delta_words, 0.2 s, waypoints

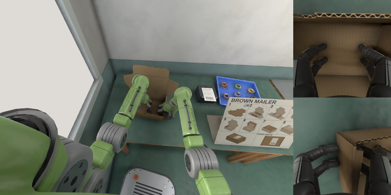R 110 732 397, -30 95 6, -93 -30 22, 7, tips 18 -13 126, 18 10 128, -18 11 128, -18 -12 125. L -30 725 453, 1 100 1, -97 1 22, 69, tips 19 43 146, 18 -42 146, -18 -44 147, -18 55 147. Base. Camera 1523, 0 80 59, 100 0 0

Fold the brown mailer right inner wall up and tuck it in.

R right 2 down 1 tipnear 1 tipright 5 close 7t500504499i500484484m500484484r500512495 L left 2 down 18 near 5 tipnear 1 open 5t500504500i500495502m500496500r500495501 B500500500
